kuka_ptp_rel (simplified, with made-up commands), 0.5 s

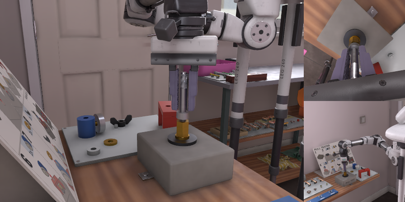R joints 27 100 -83 107 -78 94 33, 657 222 126, -1 0 -100, 75 -66 -1, 19. Torso joints 559. Camera 934 616 256, -46 -85 -25, -88 47 0

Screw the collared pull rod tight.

PTP_REL {A1 -0.58, A2 -3.11, A3 2.18, A4 -0.20, A5 -2.17, A6 3.16, A7 -59.23}
